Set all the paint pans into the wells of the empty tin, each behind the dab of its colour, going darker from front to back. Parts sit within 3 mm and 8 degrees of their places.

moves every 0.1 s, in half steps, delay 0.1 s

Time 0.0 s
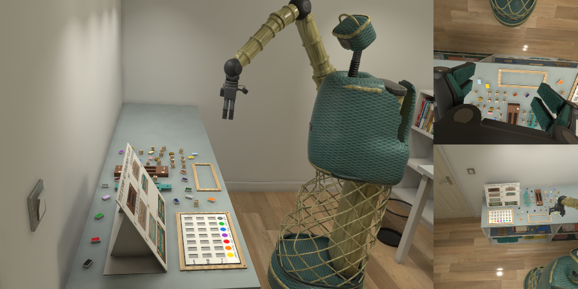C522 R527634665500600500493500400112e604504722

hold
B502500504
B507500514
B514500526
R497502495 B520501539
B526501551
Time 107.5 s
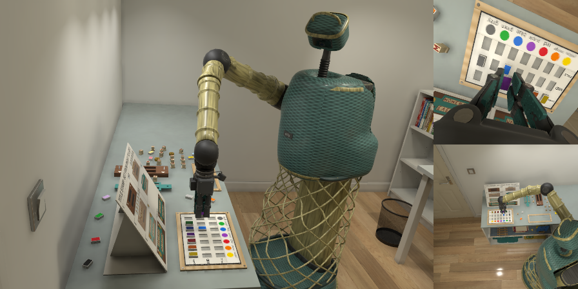C522 R504683523500600501521500402018e506566629

R515542466498508502500
R505538483
R503532493500502500500
R500520500
R500516502
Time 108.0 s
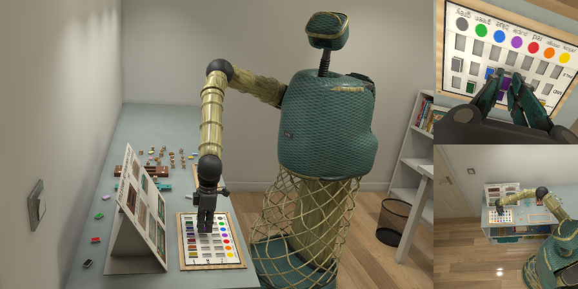C522 R507693516500600500516500401018e510574620

R500510500
hold
R500500500
hold
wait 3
R500504500
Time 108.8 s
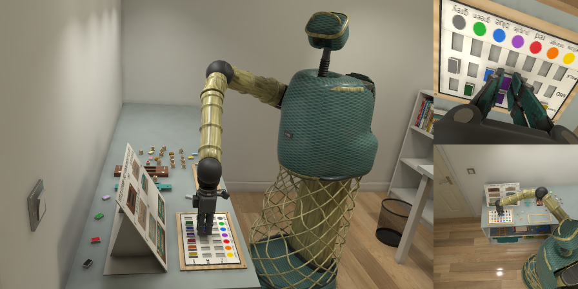C522 R507695516500600500516500401018e510576619

R500510500
R500512500
R500510500
R502508500
R502508500
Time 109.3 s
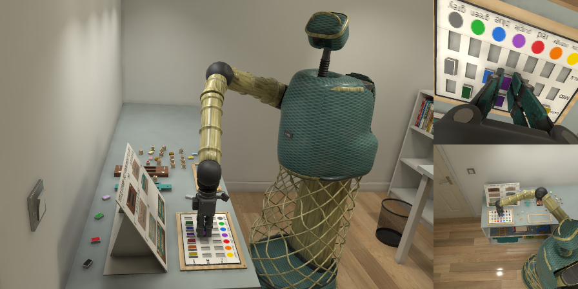C522 R507698516500600500516500401018e510577619

R500506500
hold
hold
R500502500500500500510
R500502500500500500505
hold
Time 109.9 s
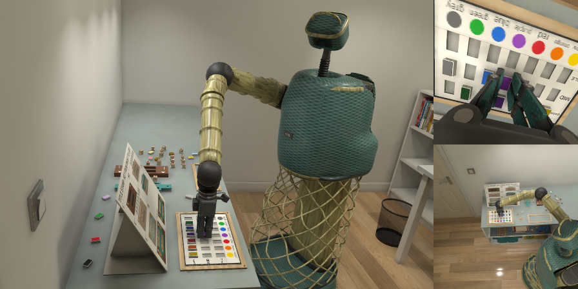C522 R507698516500600500516500401023e510577618

hold
hold
hold
R500494500
R500484500e497494507
R502472502e496486511
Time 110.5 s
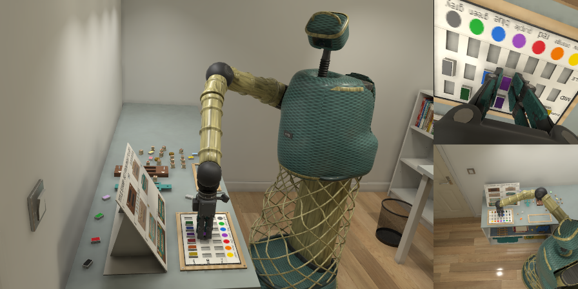C522 R507698516500600500516500401023e510577619

R501462506500500500511e499474514
R503450517500506500500e498460522
R504444533500512500500
R505446560500518500500
R509456583500522500500
